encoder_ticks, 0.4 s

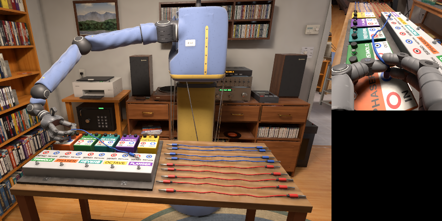R joints 69 74 -105 67 -24 68 123, 689 -647 89, 25 87 -43, 96 -27 2, 0, tips 0 -10 156, 15 0 156, -15 16 158. Torso joints 815. Base. Camera 1541 -42 537, -94 -13 -33, -13 99 -1
2829,2889,855,2815,1772,2817,3451,0,0,-10,156,15,0,156,-15,16,158,815,0,0,2048

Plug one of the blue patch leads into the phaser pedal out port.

2833,2893,855,2814,1760,2829,3452,25,0,-26,160,15,25,160,-15,23,161,815,0,0,2048
